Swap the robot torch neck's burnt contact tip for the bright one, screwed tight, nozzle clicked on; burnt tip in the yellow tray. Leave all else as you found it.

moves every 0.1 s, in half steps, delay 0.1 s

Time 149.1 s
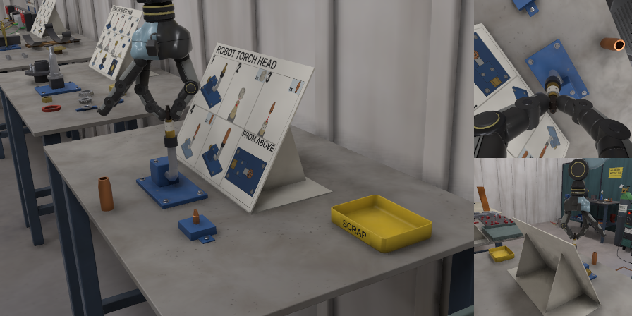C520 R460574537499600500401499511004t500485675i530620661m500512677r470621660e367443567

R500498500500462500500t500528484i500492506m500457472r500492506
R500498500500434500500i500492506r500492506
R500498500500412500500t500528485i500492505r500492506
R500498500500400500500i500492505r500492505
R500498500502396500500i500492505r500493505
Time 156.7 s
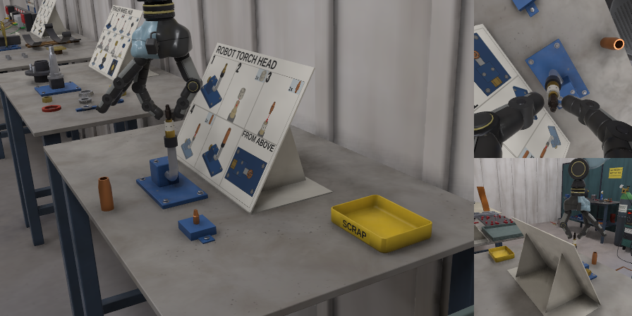C520 R460574537499600500401499512021t500477676i530625657m500521678r470624657e367443567

hold
Rt500503500m500499501
Rt500506500m500496501
hold
Rt500506500m500494500
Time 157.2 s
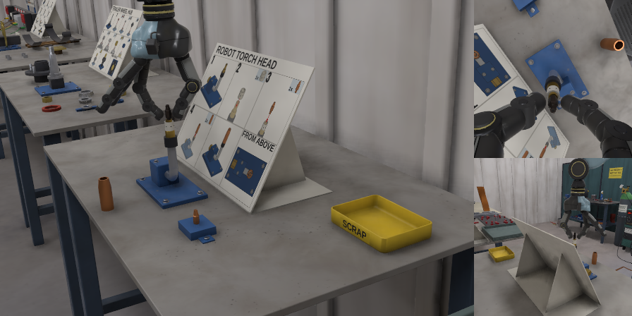C520 R460574537499600500401499511014t500481676i530625657m500518679r470624657e367442567

Rt500506500m500494500
Rt500506500m500494500
Rt500502499m500498499
Rt500513494i500496503m500480490r500497503
Rt500524487i500493506m500464479r500493506
Rt500531482i500492506m500455470r500493506
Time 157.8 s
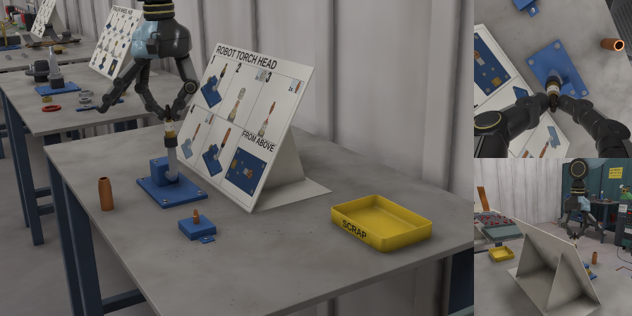C520 R460574537499600500401499511005t500485676i530622659m500513678r470623658e367443567

R500498500500496500500i500492506m500456471r500492506
R500498500500476500500i500492506r500492506
R498498500502452500500i500492505r500492506
R498498499502424500500i500492505r500492505
R498498500500406500500i500492505r500492505
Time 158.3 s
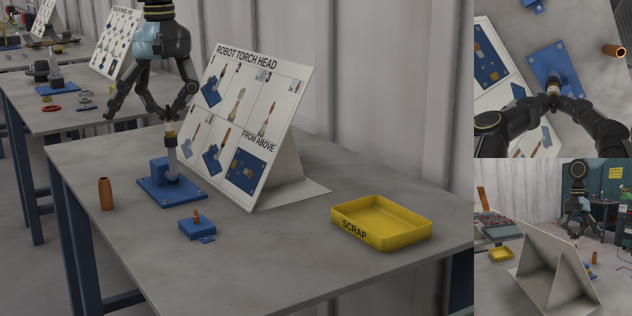C520 R460574537499600500401499489003t500486675i530610668m500513677r470611668e368440562

R500498500500396500500i500492505r500492505
R500498500500394500500i500492504r500492504
R500498498502394500500i500491504
R500498500500394500500
R500498500500396500500t500529484i500496502r500495502
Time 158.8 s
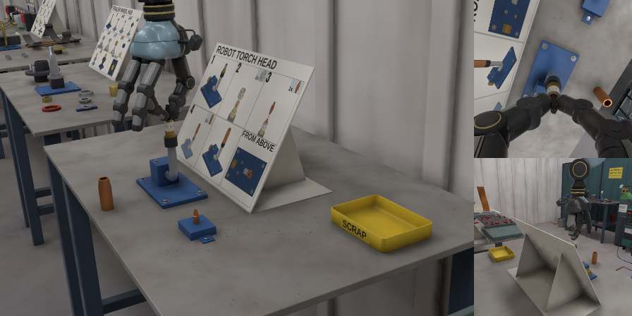C520 R460574538499600500439499420003t500486675i530598674m500513677r470599674e369435552

R500498500500396500500
R500498500502398501500
R500498500502398501500
R500498500502400501500
R500498500502400500500
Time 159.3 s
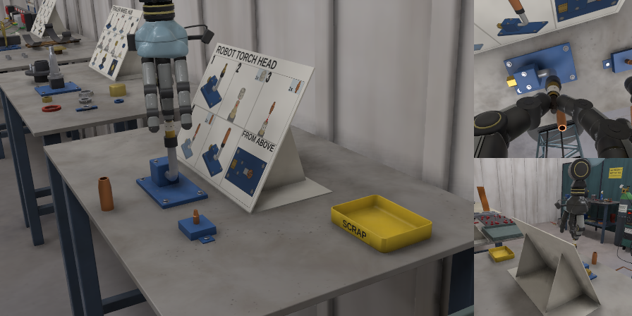C520 R460574537499600499525500403003t500486675i530595676m500513677r470595676e371432540

R500498500502402500500
R500498500502402500500
R500500500500400502500
R500500502500400502500
R500498502500400502500
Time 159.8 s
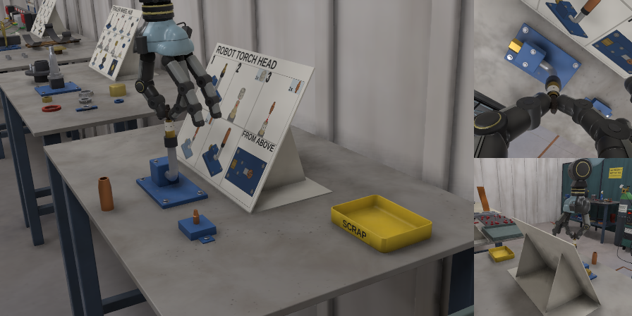C520 R460574537499600499594500465003t500486675i530594676m500513677r470595676e373429529

R500498502502402501500
R500498502502400501500
R500496502502400500500
R500496502500400500500
R500496502500402500500
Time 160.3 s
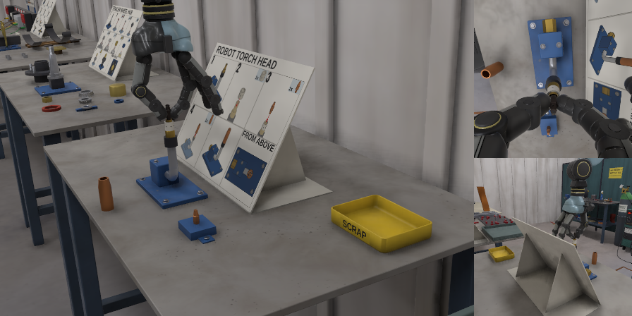C520 R460573537500600500591500542003t500486675i530594676m500513677r470595676e374429522

R500498502500400502500
R500498500500406502500
R500498500500422502500
R498498500502446500500
R498498500502472500500
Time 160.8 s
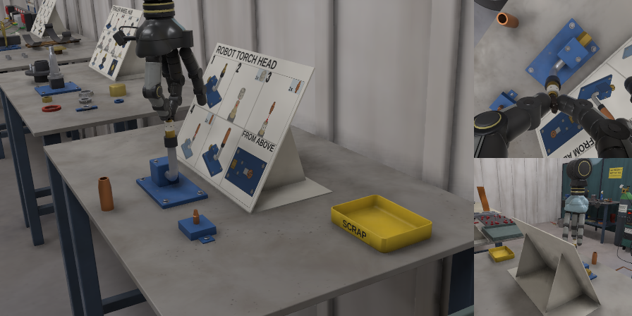C520 R460573537499600500527501596003t500486675i530594676m500513678r470595676e376429514

hold
R500500502
hold
R500498500
R501480498500504498500
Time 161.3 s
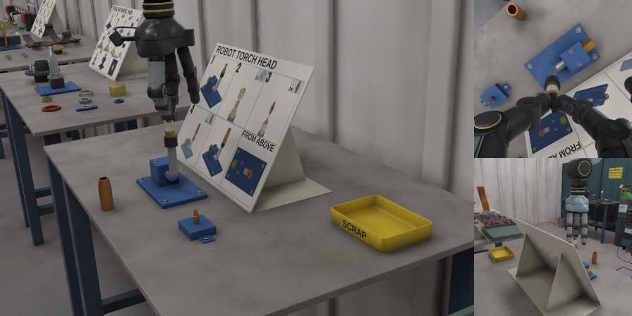C520 R460572537499600500520500598003t500486675i530594676m500513678r470595676e375428514

R508456492501510496500
R529460467507538488500
R555488438518572479500
R574516419527594475500
R581524416533600474500
